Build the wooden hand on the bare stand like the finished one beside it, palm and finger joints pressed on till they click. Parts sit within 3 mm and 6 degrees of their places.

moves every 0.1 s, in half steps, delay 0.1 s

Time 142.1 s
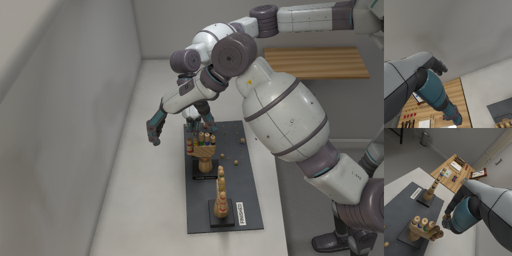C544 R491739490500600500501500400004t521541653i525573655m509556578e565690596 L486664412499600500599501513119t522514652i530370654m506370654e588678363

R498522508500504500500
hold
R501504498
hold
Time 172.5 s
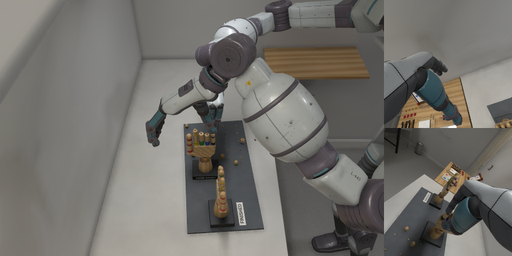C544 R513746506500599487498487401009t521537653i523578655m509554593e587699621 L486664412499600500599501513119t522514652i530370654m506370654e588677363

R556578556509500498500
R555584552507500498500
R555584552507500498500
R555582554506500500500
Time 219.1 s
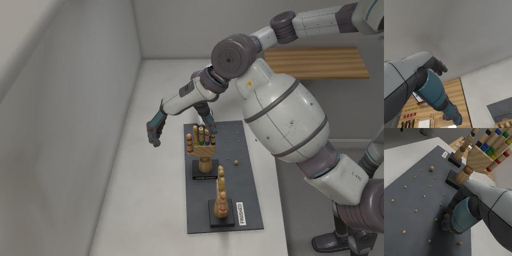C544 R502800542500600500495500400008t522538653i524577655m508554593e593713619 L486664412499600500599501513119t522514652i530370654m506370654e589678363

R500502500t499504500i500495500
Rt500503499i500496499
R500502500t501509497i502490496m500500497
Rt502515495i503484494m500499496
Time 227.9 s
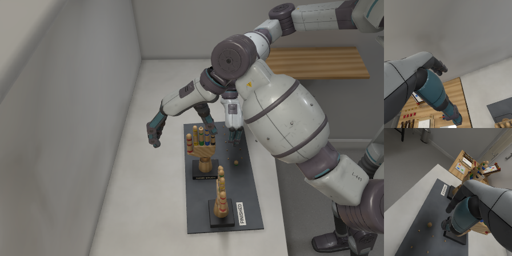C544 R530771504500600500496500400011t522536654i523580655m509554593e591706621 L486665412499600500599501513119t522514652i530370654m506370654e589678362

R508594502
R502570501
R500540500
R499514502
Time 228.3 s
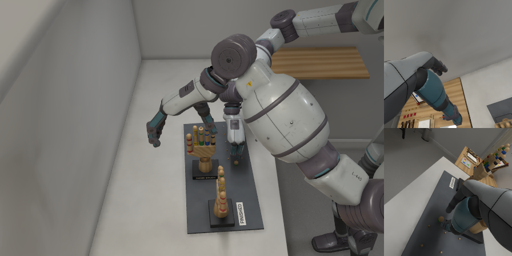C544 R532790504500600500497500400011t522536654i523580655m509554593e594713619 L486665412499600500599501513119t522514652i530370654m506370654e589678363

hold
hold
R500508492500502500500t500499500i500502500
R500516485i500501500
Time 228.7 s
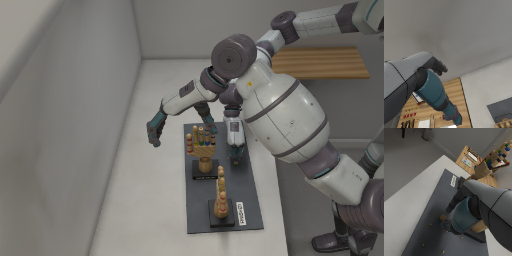C544 R532792504500600500496500400011t522536654i524580655m509554593e594714619 L486665412499600500599501513119t522514652i530370654m506370654e589678363

R500524487
R499524496t500503500i500499500
R500524500t500503499
R500524500t500507498i500495499m500500498
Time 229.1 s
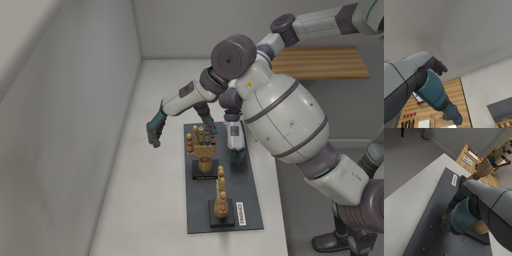C544 R532797502500600500496500400011t522536654i524580655m509554593e594716617 L486665412499600500599501513119t522514652i530370654m506370654e589678363

R500518500t500503500i500498500m500501500
R500512500t500502501i500497501m500500501
Rt500501501i500498501m500500501
Rt500504500i501495500
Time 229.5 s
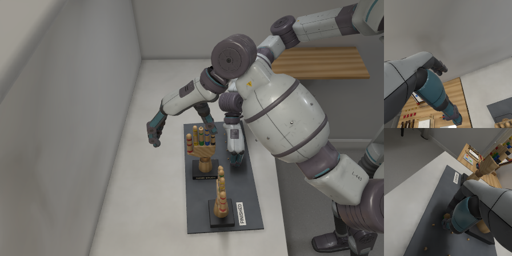C544 R532800502500600500496500400005t522540653i524577655m509554593e594718616 L486665412499600500599501513119t522514652i530370654m506370654e589678363

Rt500505500i501493500
Rt500504499i500495499
Rt501509497i501490496m500500497
Rt502516495i503484494m500499496
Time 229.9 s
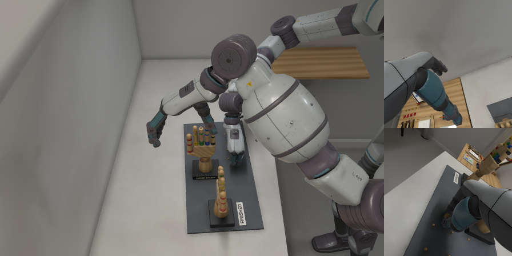C544 R532800502500600500496500400003t521541654i524575656m509554593e594718616 L486665412499600500599501513119t522514652i530370654m506370654e589678363

R500496500t502516495m500500496
R500470500t501515495i502486495m500500496
R500440500t501513496i501487496m500500496
R498410499t502512496i502488496m500500496e489460517
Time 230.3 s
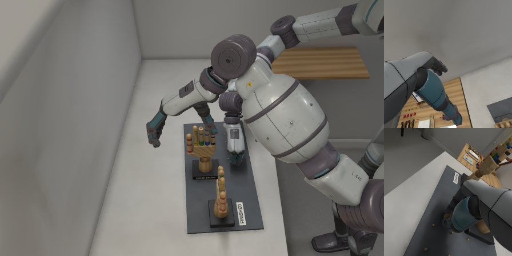C544 R532798502500600500496500400001t521543653i524574655m509554588e594717617 L486665412499600500599501513119t522514652i530370654m506370654e589678363

R496396499500498500500i502488496m500500496e484454518
R490388497m500500496e483454514
R487390496t502511497m500500496e483458507
R480388496i501489497m500500497e480458503
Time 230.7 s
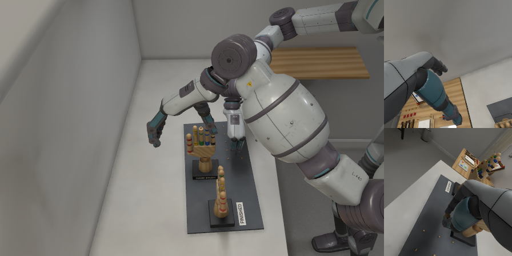C544 R531778502499600500496500400001t521542653i524574655m509554583e592708620 L486665412499600500599501513119t522514652i530370654m506370654e589678363

R476390495m500501497e475462499
R471394493e471464491
R461396490e467466484
R449398489e461464476
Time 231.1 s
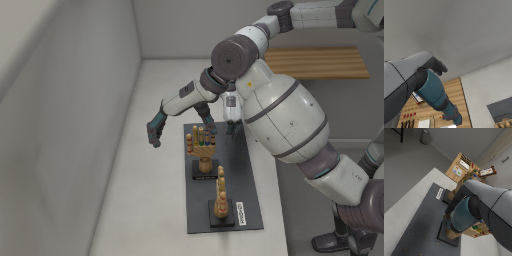C544 R525752501499600500496500400002t521542653i524574655m509555579e585698619 L486665412500600500599500513119t522514652i530370654m506370654e589678363

R441408489
R425422486
R413434483
R410464481500498500500
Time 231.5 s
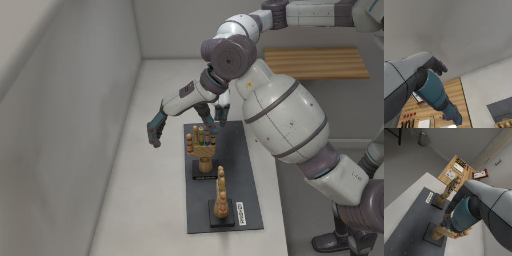C544 R514735499500600500497500400002t521542653i524574655m509555579e578693613 L486665412499600500599501513119t522514652i530370654m506370654e589678363

R416492481e458492444
R443520487
R474530496
R495524503
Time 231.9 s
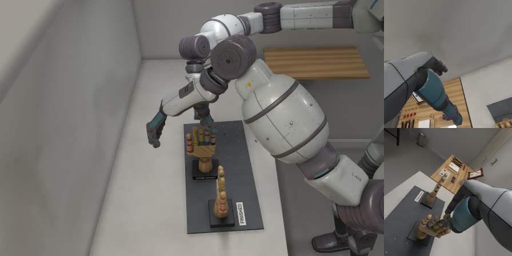C544 R497732495501600500498500400002t521542653i524574655m509555579e570692602 L486665412499600500599501513119t522514652i530370654m506370654e589678363

R501508502
hold
R501502498
hold
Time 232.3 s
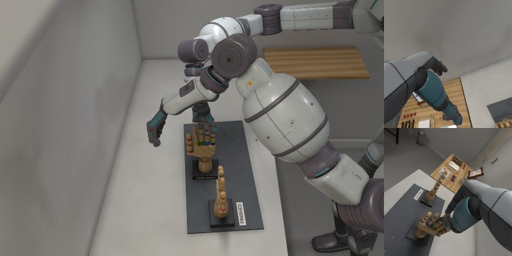C544 R497734495500600500497500400002t521542653i524574655m509555579e570693602 L486664412499600500599501513119t522514652i530370654m506370654e589678363

hold
Rt503511497m500501500
R500500500
hold
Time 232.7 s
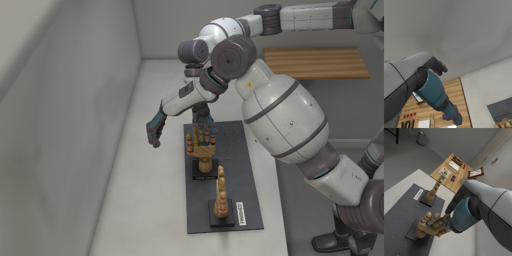C544 R496735495500600500497500400002t521542653i524574655m509555579e570693602 L486665412499600500599501513119t522514652i530370654m506370654e589678363

hold
hold
R500502500
R500504500
R501506502
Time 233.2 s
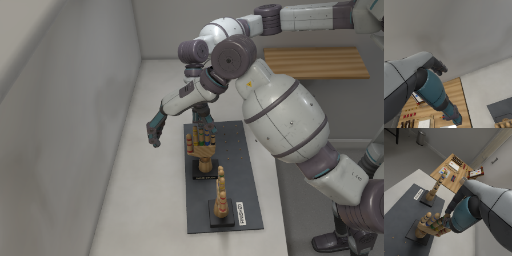C544 R496735495500600500497500400003t522542653i524574655m509556579e570693602 L486665412499600500599501513119t522514652i530370654m506370654e589678363

R502506501
R500504500
R498504499
R500504500
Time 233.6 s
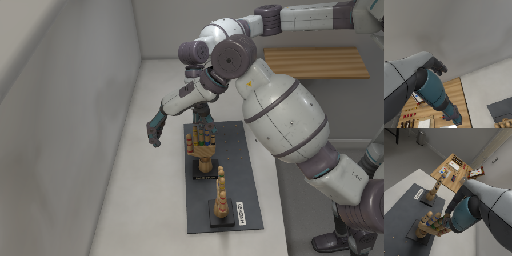C544 R497736495500600500497500400003t522542653i524574655m509556579e570694602 L486665412499600500599501513119t522514652i530370654m506370654e589678363

R500504500
R500504500
R500500500
hold
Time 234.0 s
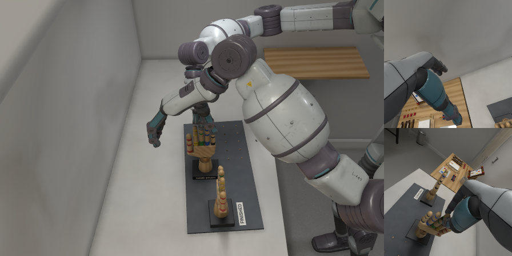C544 R497737495500600500497500400003t522542653i524574655m509556579e570694602 L486665412499600500599501513119t522514652i530370654m506370654e589678363

hold
hold
hold
hold
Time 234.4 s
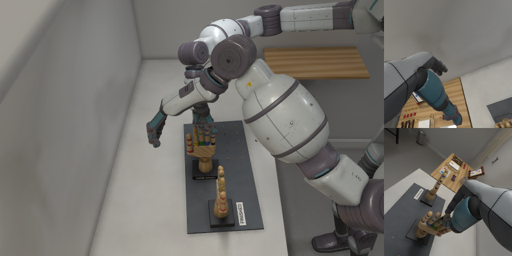C544 R497736495500600500497500400003t522542653i524574655m509556579e570694602 L486665412499600500599501513119t522514652i530370654m506370654e589678363

hold
R500502500t503518495i503483494
R500506500t503520494i503481493
R500508500t503521493i503480492
R500512500
R500514500
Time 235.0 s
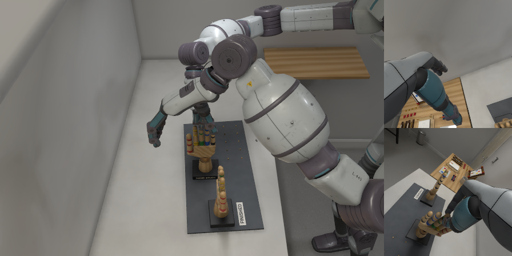C544 R497737495500600500497500400002t522543653i524574655m509556579e570694602 L486665412499600500599501513119t522514652i530370654m506370654e589678363

R500514500
R500518500500500500500
R498520501
R498522501
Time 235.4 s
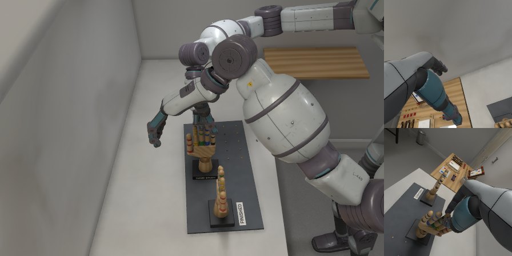C544 R497738495499600499497499400002t521543653i524574655m509556579e570695602 L486665412499600500599501513119t522514652i530370654m506370654e589678363

R498502499 L496502499
Rt502520493i503479493
R498502499
hold
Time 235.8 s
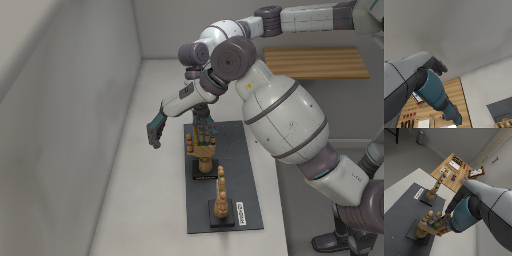C544 R496738495500600500497500400002t521543653i524574655m509556579e570695601 L486665412499600500599501513119t522514652i530370654m506370654e589678363

L502498501
hold
Rt501512497i502487496
Rt500502499i500498499
R500502500t500499500i500501500
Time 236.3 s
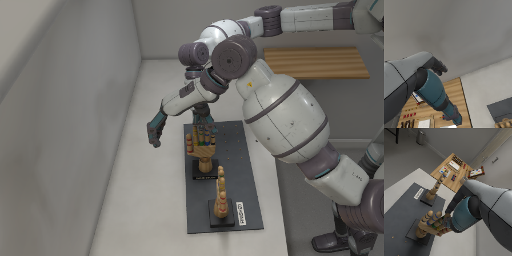C544 R497737495499600500497500400002t521543653i524574655m509556579e570695602 L486665412499600500599501513119t522514652i530370654m506370654e589678362

hold
Rt500499500
Ri500501500
Rt500496500i499504500
hold
Rm500500501
Rt501499500m500498505
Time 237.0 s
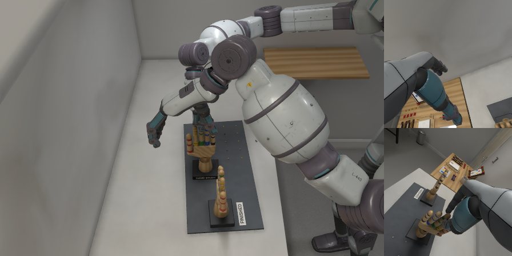C544 R497738495499600500497500400009t520538653i523579655m509556579e570695602 L486665412499600500599501513119t522514652i530370654m506370654e589678362

Rm500496507
Rm500499506
Rm500500504
Rm500500503
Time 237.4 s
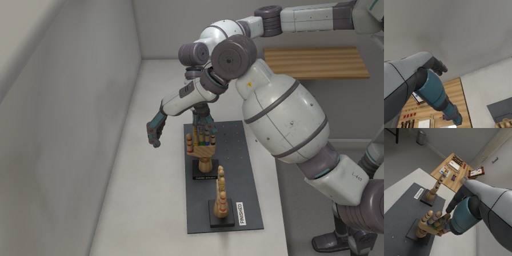C544 R497738495499600500497500400009t521537653i523580655m509553585e570695602 L486665412499600500599501513119t522514652i530370654m506370654e589678362

R500496500m500500503
R500484500m500500503
R500474500t500502500i501495499m500501505
R498472499t500501500i500497499
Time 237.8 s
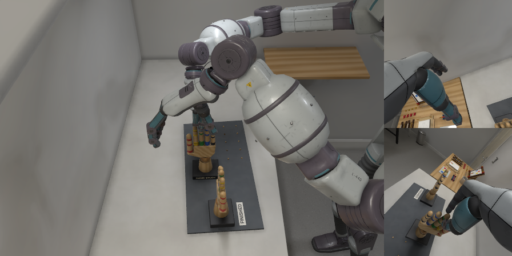C544 R496736495499600500497500400009t521537653i523580655m509553589e570694602 L486665412499600500599501513119t522514652i530370654m506370654e589678362

R498480499t500505499i501494499m500501501
Rt500501500i500499500m500500501
Rt500501500
Rt501505499i501495499m500500498
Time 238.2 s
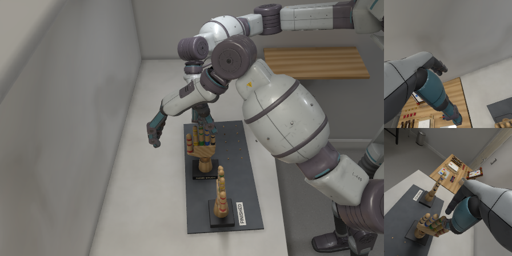C544 R496732495499600500497500400004t521541653i524575654m509554592e570693601 L486665412499600500599501513119t522514652i530370654m506370654e589678362

R500500500t500501500i500499500m499500500
Rt500503501i500498501
Ri500499501m500500501
Rt500503500i501496500
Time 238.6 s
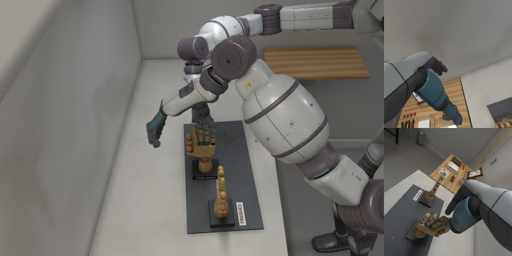C544 R496732495499600500497500400001t522542653i524573655m508554592e570693601 L486665412499600500599501513119t522514652i530370654m506370654e589678362

Rt500505500i501495500
Rt499505500i500495500
Rt499505500i500495500
Rt500501500i500497500
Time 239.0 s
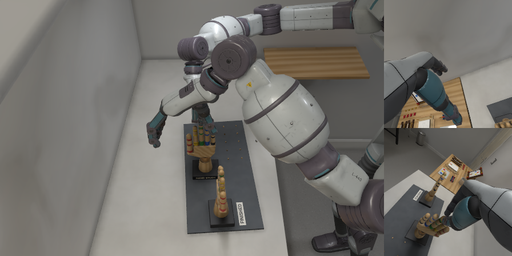C544 R496732495499600500497500400000t522547653i525568655m509554593e570693601 L486665412499600500599501513119t522514652i530370654m506370654e589678362

R500506500t501506498i501493498m500500499
R500512500t501512496i502488496m500500496
R498518499t501514495i502487495
R498522499t501506498i501494498m500500496
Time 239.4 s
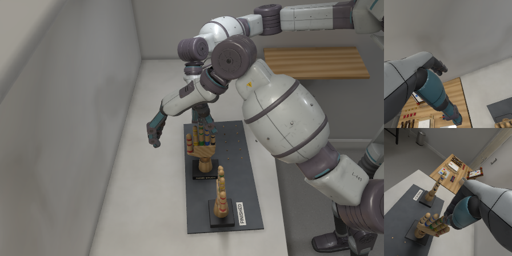C544 R496733495499600500497500400000t521549653i525565655m509554591e570693601 L486665412499600500599501513119t522514652i530370654m506370654e589678362

R501528498i501495498m500500496
R500532500m500500496
R498528501
hold
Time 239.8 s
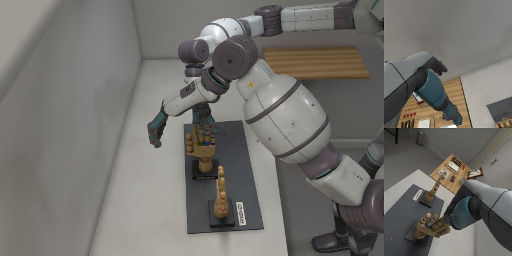C544 R496734494499600499497499400000t521549653i525563654m509554586e570694601 L487665412499600500599501513119t522514652i530370654m506370654e589678363

Rm500500501
hold
R498524501t501506499i500497499
R498510501t500502500i500499500
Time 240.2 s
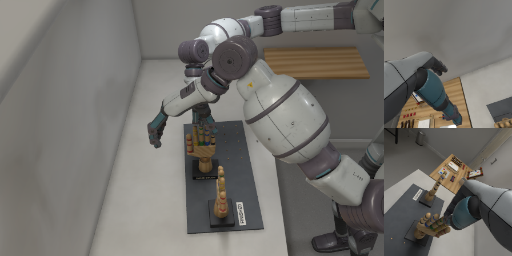C544 R496734494499600499497499400000t521549653i525563654m509554586e570694601 L487665412499600500599501513119t522514652i530370654m506370654e589678363

R499488502t500500499i500501500m500500499
R516466503501500498500t500499500e502478513
R535444502t500499500i500501500
R555428504t500495500i499506500m500500503
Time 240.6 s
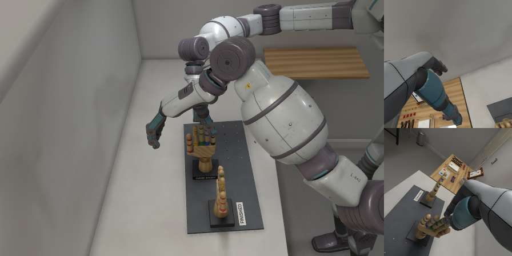C544 R498730494500600500497500400000t520548653i525564654m509554585e570693602 L485665412500600500599500513119t522514652i530370654m506370654e589678362

R569430506t501492500i499510500m500500506
R574430505t501489500i498513500m500500506
R572432505t501489500i499513500m500500504
R572438505t500489500i498512500m500500502e517470534
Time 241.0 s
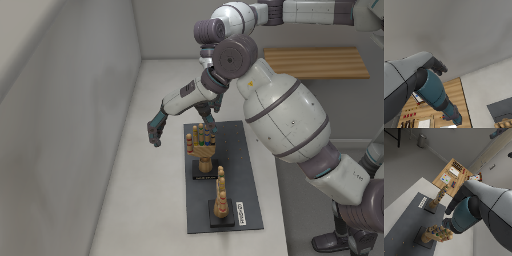C544 R514713496499600500497500400009t521537653i524578654m509554591e574686611 L486664412499600500599501513119t522514652i530370654m506370654e589678363

R574444505e519472535
R563464504m500500501e517482526
R549488502
R527502502
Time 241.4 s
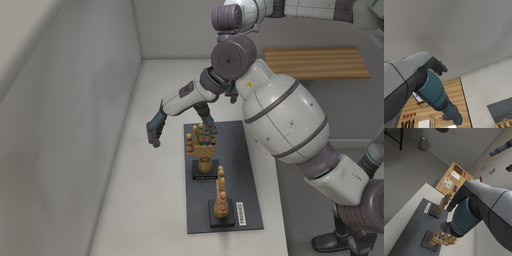C544 R526705497499600500497500400020t521530653i523585654m509554592e577682616 L486664412499600500599501513119t522514652i530370654m506370654e589678362

hold
hold
hold
hold
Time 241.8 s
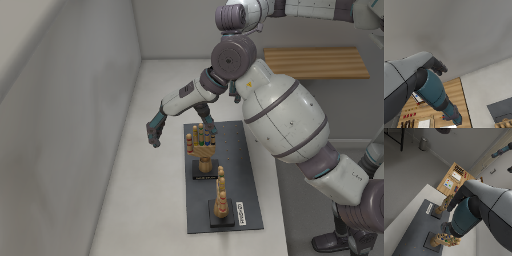C544 R528705497500600500497500400020t521530653i522586654m509554593e578682617 L486665412499600500599501513119t522514652i530370654m506370654e589678363

R502500501
hold
hold
hold
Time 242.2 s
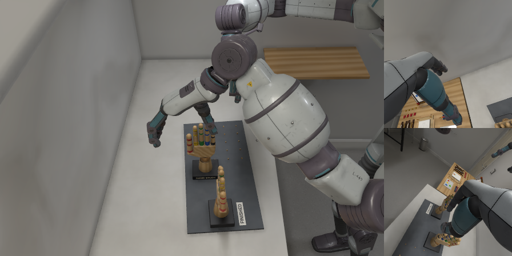C544 R528705497500600500497500400020t521530653i522586654m509554593e578682617 L486665412499600500599501513119t522514652i530370654m506370654e589678363

hold
hold
hold
hold
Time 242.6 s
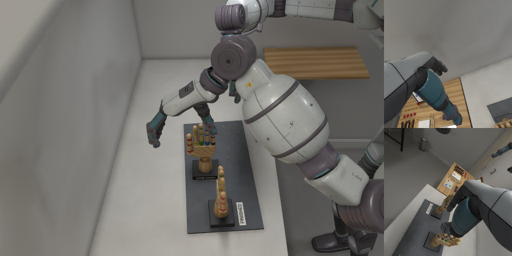C544 R528705497500600500497500400020t521530653i522586654m509554593e578682617 L486665412499600500599501513119t522514652i530370654m506370654e589678363

hold
hold
hold
hold
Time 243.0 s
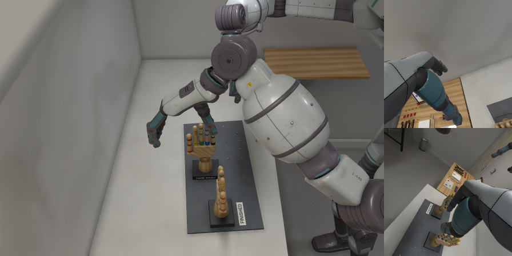C544 R528705497500600500497500400020t521530653i522586654m509554593e578682617 L486665412499600500599501513119t522514652i530370654m506370654e589678363

done
